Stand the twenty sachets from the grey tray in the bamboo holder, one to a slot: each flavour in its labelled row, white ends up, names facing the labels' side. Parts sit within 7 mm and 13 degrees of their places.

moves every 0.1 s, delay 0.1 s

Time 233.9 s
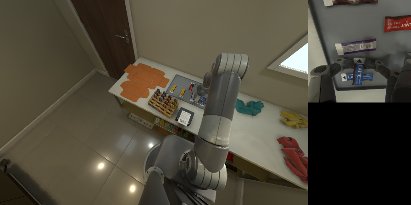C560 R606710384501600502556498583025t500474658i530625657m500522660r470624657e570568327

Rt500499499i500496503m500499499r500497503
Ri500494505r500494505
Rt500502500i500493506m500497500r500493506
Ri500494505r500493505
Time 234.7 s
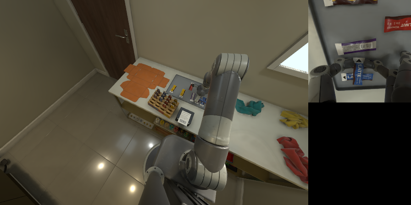C560 R606710384501600502556498583023t500474658i530615665m500520660r470614665e570567326

R500477500i500500499
R500466500
R499453499i500500499
R497443498499499500500
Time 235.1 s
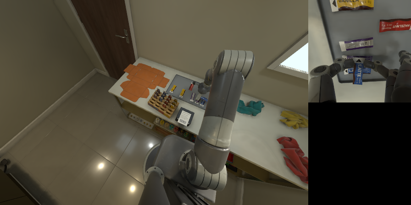C560 R606701384501600502556498583023t500474658i530614665m500520660r470614666e568561323

R492438498500495498500
R487438497501489496500
R483445495502476491500
R480454494503463486500
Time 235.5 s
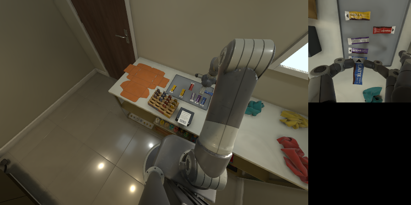C560 R602671383506600505544493589023t500474658i530613665m500520660r470614666e559542307

R476463494502457483500
R475470493500457482500
R473476493497458480500
R472479492496459479500
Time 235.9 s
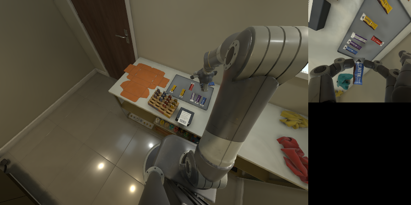C560 R592655380525595517478488597023t500474658i530613665m500520660r470614666e549530291

R469482492494460478500
R468485491493461477500
R467489491491462476500
R467491491490463475500
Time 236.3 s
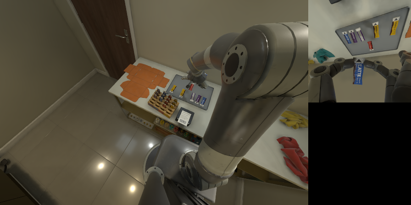C560 R580648377540587528430509571023t500474658i530613665m500520660r470614666e542526281

R467493491489464473500
R467495491488465472500
R466497491486466471500
R466498491485468471500e479502498
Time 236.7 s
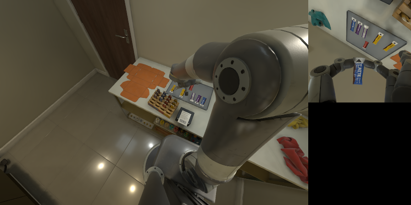C560 R563644373554573542417555511023t500474658i530613665m500520660r470614666e534524274

R466500491485469470500
R466501491485470468500
R467503491484473467500
R467505491483474466500
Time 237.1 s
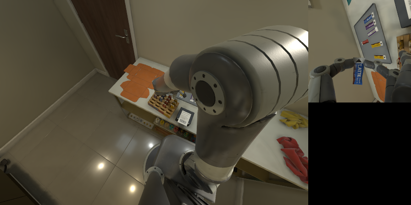C560 R548644369562556555458583462023t500474658i530613665m500520660r470614666e523527276

R466506491483475465500
R467508490483477464500
R467510490483479463500
R467513491483481462500e450528501
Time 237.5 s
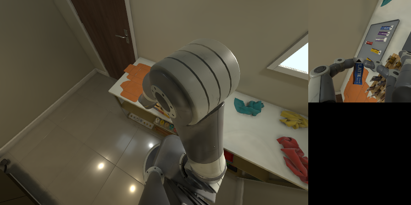C560 R535646366565540564515576437023t500474658i530613665m500520660r470614666e511532278

R468515491484483461500
R469518491484485460500
R469523492484488459500e450546505
R468529494486490460500e451552505
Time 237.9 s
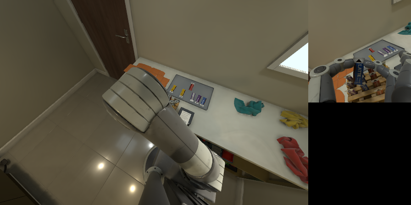C560 R519653362564517575571524434023t500474658i530613665m500520660r470614666e483551279

R473535498490493470500
R480537501494496481500
R492531506497498491500
R501523510
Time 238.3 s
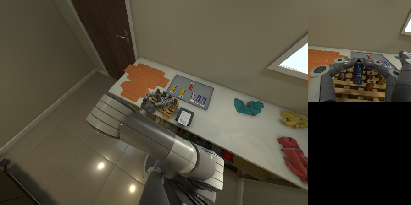C560 R509666361561503579578485440023t500474658i530613665m500520660r470614666e469569280

R503512508
hold
hold
hold
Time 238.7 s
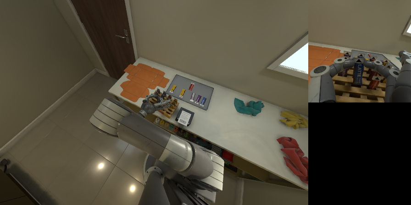C560 R509673364561502579579483440023t500474658i530613665m500520660r470614666e467576282

hold
R501504500500500499500
R502508501501500499500
R498508503
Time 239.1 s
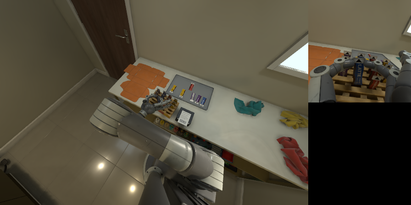C560 R509673364561502580579483441023t500474658i530613665m500520660r470614666e466577283

R495507504
R499507500502500502500
R504508496504500506500
R507512494505500508500
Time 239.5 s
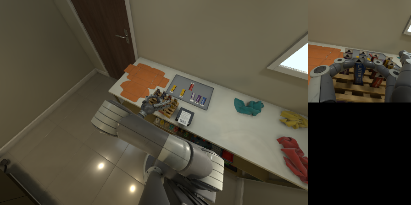C560 R508677365561501579579485440023t500474658i530613665m500520660r470614666e465581284

R508514493506500508500
R506514495504500505500
R503512498
R501507499500500501500
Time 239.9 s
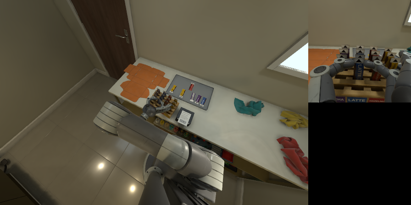C560 R511683362561501580580498440023t500474658i530613665m500520660r470614666e464586285

hold
R501500500500500500500
hold
R500500500
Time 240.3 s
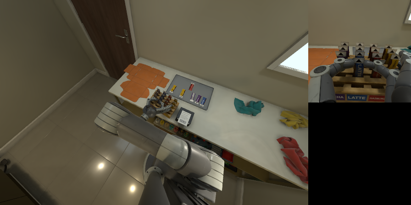C560 R511685362560501580580498440023t500474658i530613665m500520660r470614666e464588286

Rt500501499i500500501
Rm500499500
R499500499t500499500i500499500m500501500
R497497496t500498500i500499500m500502500
R496494493t500496500m500504500
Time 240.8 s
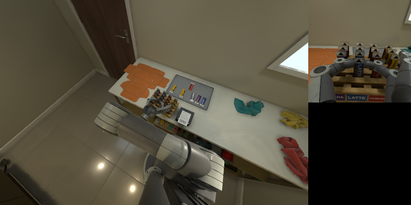C560 R511685362560501580580498440024t500474658i530612666m500521660r470614666e463587285

R495485492t500495500i500504497m500507500r500503498
R494475492t500497500i500508495r500507495e506475491
R495461493i500509494r500508494e512462488
R498448495i500507495r500506495e518451484
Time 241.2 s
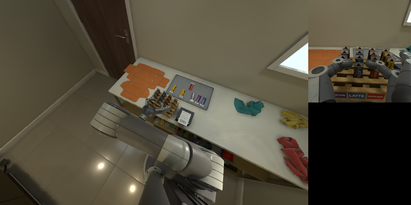C560 R508676358560501580580498440034t500470658i530618662m500527660r470619662e466576280

R504440500502503504500i500504497r500504497
R511439504504506509500i500503497
R519445510510513519500r500502498
R525453513517520529500i500501499
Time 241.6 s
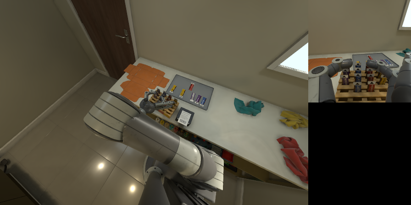C560 R510653359563504577577505437035t500469658i530624657m500528660r470623659e477556276

R529464516523525533500i500503497
R532474517527527533500i500503497
R534483517531528530500i500504496
R535490517533528527500
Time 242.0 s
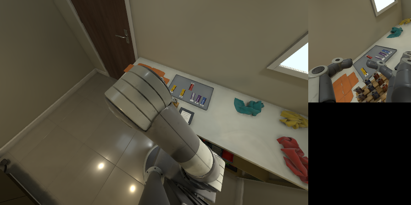C560 R523637364582518554536558427035t500469658i530621660m500528660r470624657e494542279

R535496517535528524500
R535499517536528521500
R534502517537528519500
R533505516538528517500
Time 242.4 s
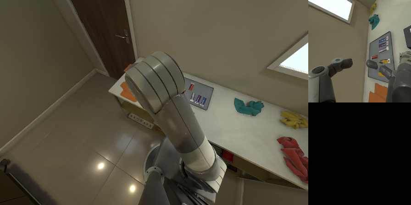C560 R541635372592530525477594474035t500469658i530621660m500528660r470624657e502543292

R533508515539528515500
R533510515540528514500
R532511515540528513500
R531513514539529512500
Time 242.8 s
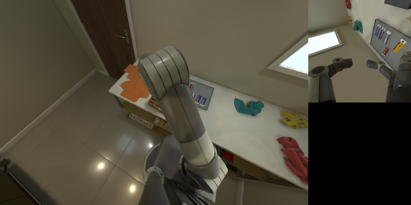C560 R554638377591540507461584538035t500469658i530621660m500528660r470624657e506546299

R530516513539529511500
R529517512539530510500
R528519511539531510500
R527520511538532511500
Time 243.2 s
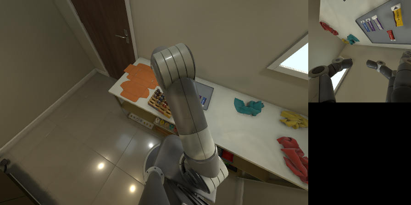C560 R567645383584553495482537591035t500469658i530621660m500528660r470624657e514549308

R526523511537533511500
R525525510536534511500
R524526509535535512500
R523527509533536513500
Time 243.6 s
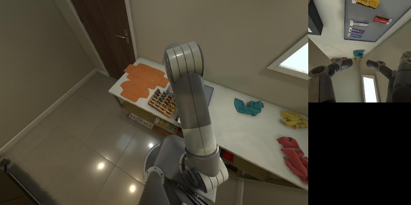C560 R578656388571570489532482593035t500469658i530621660m500528660r470624657e522552314

R522530508531537515500
R521532508529539516500
R520534507525541518500
R520536506522541520500
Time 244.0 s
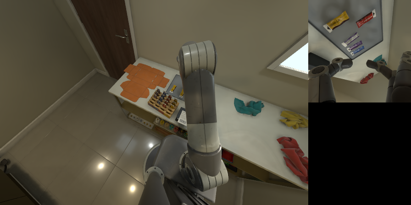C560 R588670392549587492580459543035t500469658i530621660m500528660r470624657e534553319

R521539506518540520500
R520543506513538521500
R516544506508528517500
R513543505504517511500
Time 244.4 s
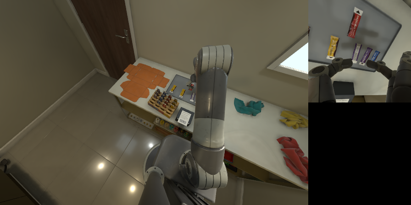C560 R597690395514599496595486471035t500469658i530621660m500528660r470624657e557564327

R508536503502508506500
R504528501
R501516500501500501500
hold
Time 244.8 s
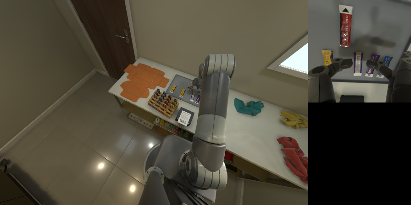C560 R600704396506600497591493460035t500469658i530621660m500528660r470624657e562571330

R499500500
hold
R500500500
hold
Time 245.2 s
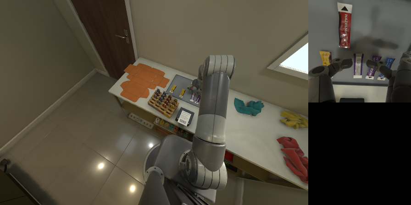C560 R600705396505600498591494460035t500469658i530621660m500528660r470624657e563572330

hold
R500507500
R500514500499500499500
R500517499
R500514499
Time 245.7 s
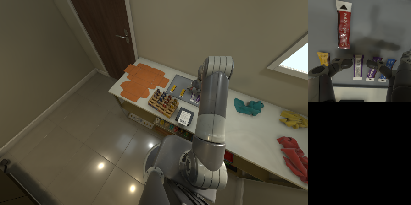C560 R600709396506600497591493460035t500469658i530621660m500528660r470624657e563576332

R500508499
hold
hold
Rt500504501i500503497m500495500
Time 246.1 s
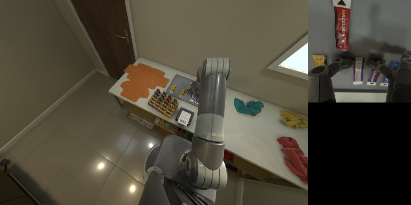C560 R600712396506600497591493460035t500470657i530621660m500528660r470624657e563577333

hold
Rt500504501m500495500
Rt500504500m500495500
R502502499m500495500
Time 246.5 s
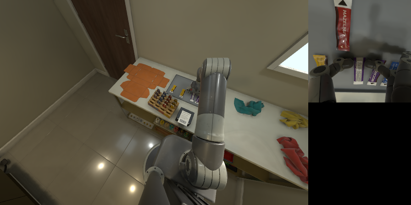C560 R600712396506600498591494460026t500473658i530620661m500522660r470624657e563576333

Rt500503500m500495500
Rt500499500m500499500
Rt500500499i500502498m500498499r500497503
Ri500501499m500498498r500494505
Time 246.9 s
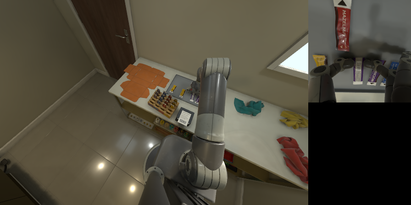C560 R600712396506600497591494460023t500473657i530620661m500520660r470624658e563577333

Rt500502500i500499500m500497499
hold
Ri500501499r500496503
Rr500495504
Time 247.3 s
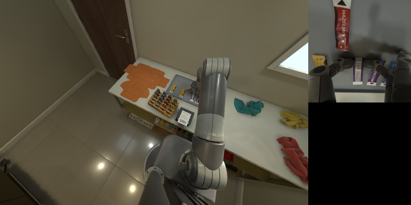C560 R600712396506600497591493460023t500473657i530614666m500520660r470618662e563577333

R501499499
R500494499
R501485500501500500500
R503474501503499499500
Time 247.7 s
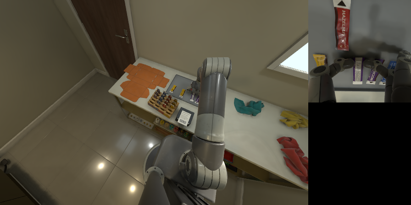C560 R600709396506600498591493460022t500474658i530614666m500519660r470614666e563574331

R507468502509495498500
R511470503516489496500
R514475503521486495500
R515480504522487494500
